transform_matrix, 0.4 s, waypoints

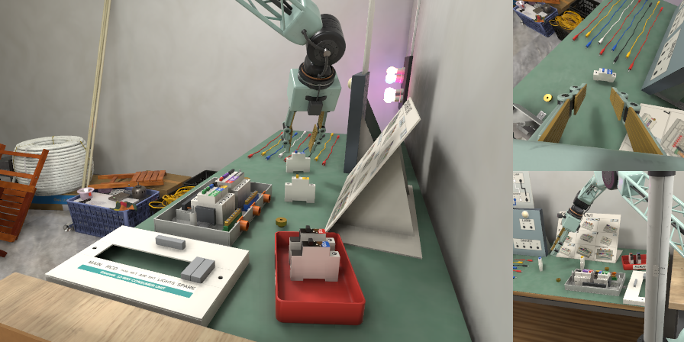R 734 862 971, -24 50 -83, 91 41 -1, 63. Base. Camera 937 -92 1202, -32 89 -31, 94 34 0
matrix: -0.339 0.911 -0.237 0.734 0.761 0.413 0.500 0.862 0.553 -0.011 -0.833 0.971; gripper: 0.063
base: 0.000 0.000 0.000

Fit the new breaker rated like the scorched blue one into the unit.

matrix: -0.351 0.906 -0.239 0.710 0.746 0.424 0.514 0.945 0.566 0.002 -0.824 0.969
